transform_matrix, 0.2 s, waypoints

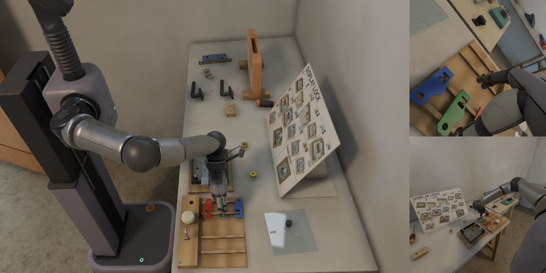R 489 -228 855, 0 0 -100, 1 -100 0, 81, tips 12 -10 103, 20 89 104, 5 90 106, -9 34 55. Base. Camera 525 -853 1778, -8 71 -70, 100 2 -9
matrix: 1.000 0.008 0.000 0.489 0.008 -1.000 -0.002 -0.228 0.000 0.002 -1.000 0.855; gripper: 0.081; thumb: 0.012 -0.010 0.103; index: 0.020 0.089 0.104; middle: 0.005 0.090 0.106; ring: -0.009 0.034 0.055
base: 0.000 0.000 0.000

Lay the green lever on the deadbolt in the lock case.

matrix: 1.000 0.008 0.000 0.488 0.008 -1.000 -0.002 -0.228 0.000 0.002 -1.000 0.830
